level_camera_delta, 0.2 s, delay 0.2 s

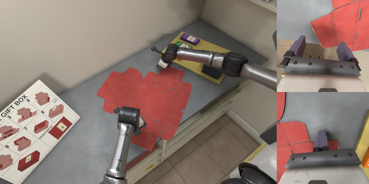R 68 860 757, -37 91 19, 45 0 89, 0. L -86 788 293, 0 100 0, 82 0 57, 94. Base. Camera 880, -7 83 55, 100 8 0

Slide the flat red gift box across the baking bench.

R568502459499520500500 L501501500500500500500 B500500500
